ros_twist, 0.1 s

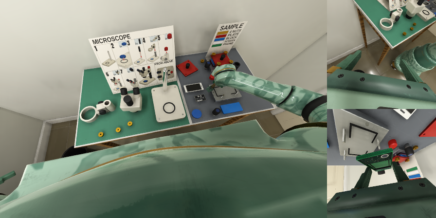R 455 -423 118, 48 -55 -69, 76 65 2, 58. L 201 591 148, 53 -52 -67, -71 -71 -1, 110. Base. Camera 107 -11 619, 39 -8 -92, -19 -98 0

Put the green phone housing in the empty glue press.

right_twist: {linear: {x: -0.068, y: -0.078, z: -0.049}, angular: {x: 0.03, y: 0.06, z: -1.23}}
right_gripper: {position: 0.052}
left_twist: {linear: {x: 0.000, y: 0.000, z: 0.000}, angular: {x: 0.00, y: 0.00, z: 0.00}}
left_gripper: {position: 0.110}
cmd_vel: {linear: {x: 0.000, y: 0.000}, angular: {z: 0.00}}
